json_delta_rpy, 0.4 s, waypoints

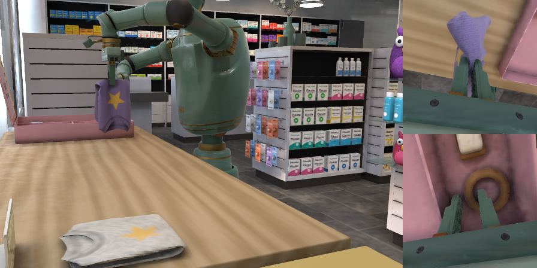R 438 -219 30, 33 0 -94, -2 -100 0, 25. L 495 184 232, 1 -1 -100, -1 -100 1, 7. Base. Camera 797 1653 267, -40 -90 -15, -91 41 1

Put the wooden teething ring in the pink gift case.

{"right": {"position": {"x": -5.0, "y": -5.2, "z": 87.0}, "rotation": {"roll": 0.1, "pitch": -1.1, "yaw": 0.5}}, "left": {"position": {"x": 0.1, "y": -3.2, "z": -1.5}}, "base": {"forward": 0.0, "left": -0.1, "turn_left": 0.0}}
